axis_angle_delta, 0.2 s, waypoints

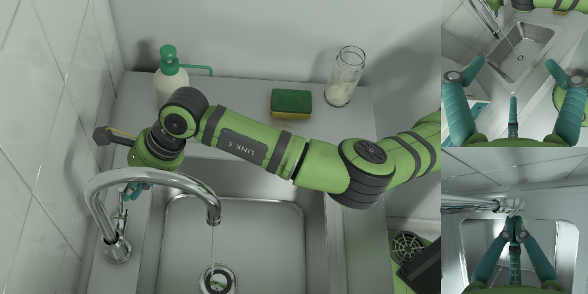R 597 -528 143, 47 -16 -87, -31 -95 1, 4. L 382 29 315, 18 -87 -46, -98 -21 2, 102. Camera 740 -142 956, -35 -37 -86, -75 66 2

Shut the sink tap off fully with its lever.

right position: 1.4 -1.1 -0.1; rotation: -0.64 -0.77 0.04 0.5; gripper: 0.6
left position: 0.2 -0.1 -0.1; rotation: 0.44 0.87 -0.20 0.1
